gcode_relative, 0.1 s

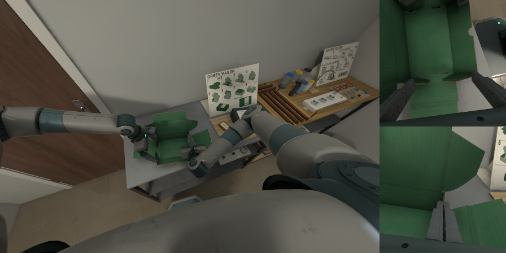R 518 -119 56, 89 -9 -45, -9 -100 0, 2. L 475 96 78, -1 -23 -97, -100 9 -1, 124. Base. Head -14 54. Camera 124 -18 737, 56 -14 -81, -25 -97 0

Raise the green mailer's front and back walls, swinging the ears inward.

T1 G91 G1 X0.0 Y0.0 Z0.0 A0.0 B0.0 C0.0 S0.2
T2 G91 G1 X2.2 Y0.4 Z0.4 A-0.4 B0.6 C0.0 S114.4
